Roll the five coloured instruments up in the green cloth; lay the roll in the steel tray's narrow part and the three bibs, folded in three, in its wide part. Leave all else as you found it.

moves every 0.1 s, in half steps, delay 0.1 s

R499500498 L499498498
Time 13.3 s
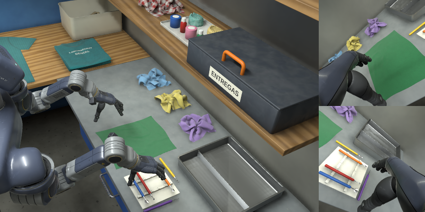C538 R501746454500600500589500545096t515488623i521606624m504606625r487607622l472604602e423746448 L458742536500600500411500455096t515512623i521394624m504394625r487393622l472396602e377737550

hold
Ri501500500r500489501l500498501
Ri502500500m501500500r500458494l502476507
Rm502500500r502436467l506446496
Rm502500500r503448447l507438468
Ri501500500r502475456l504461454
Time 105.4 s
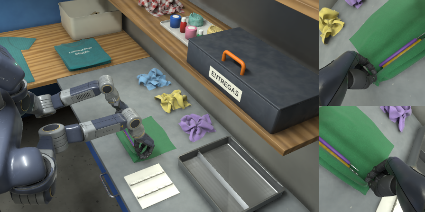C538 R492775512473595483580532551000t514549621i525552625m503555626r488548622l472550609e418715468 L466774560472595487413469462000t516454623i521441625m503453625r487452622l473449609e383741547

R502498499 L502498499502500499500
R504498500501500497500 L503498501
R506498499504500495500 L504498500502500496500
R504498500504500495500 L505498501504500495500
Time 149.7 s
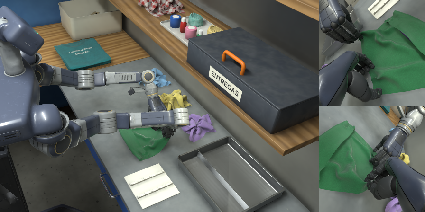C538 R524769536507600505461498592000t516544621i525551625m505541622r487547622l473549609e459723503 L510779568501600500451501587051t515487624i521420625m504422625r487423622l472420609e424729584

Lm500505500r500506500l500504500
Lr500506500l500504500
Li499500500m500505500r500506500l500504500
Lm500505500r500506500l500504500
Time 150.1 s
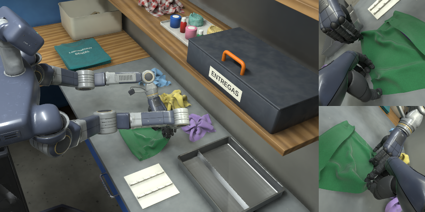C538 R524769536507600505461498592000t516544621i525551625m505541622r487547622l473549609e459723503 L510779568501600499451501587050t515488624i521421625m504424625r487430622l472425609e424729584

Li500499500m500505500r500506500l500504500
Lt500489499i500505499m500503499r500496500l501500500
Lt501477497i500511498m500506498l500499500
Lt502466493i499517497m500509498
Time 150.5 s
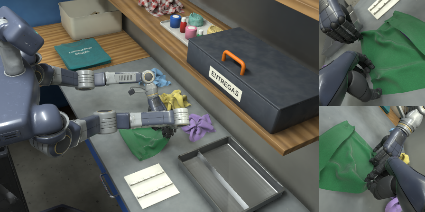C538 R524769536507600505461498592000t516544621i525551625m505541622r487547622l473549609e459723503 L510779568501600500451501587047t515487624i521423625m504425625r487433622l473428609e424729584

Lt502467492i500515497m500510498r500500499l500501500
Lt502473492i500512498m500509499r500505500l500505500
Lt501488496i500509498m500510499r500508500l500508500
L496506500i500507499m500509500r500508500l500508500
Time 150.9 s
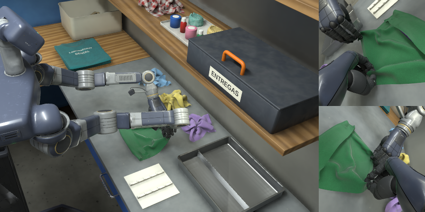C538 R524769536507600505461498592000t516544621i525551625m505541622r487547622l473549609e459723503 L510780568500600500451500587001t517453617i521440622m504434623r487432622l472430609e424729584

L494508501t501494498i500508498m500509499r500506500l500506500
Lt501492498i500509498m500508499r500505500l500505500
Lt501491497i499510498m500508499r500504500l500504500
L495510503t501490496i499511497m501507499r500504500l500504500
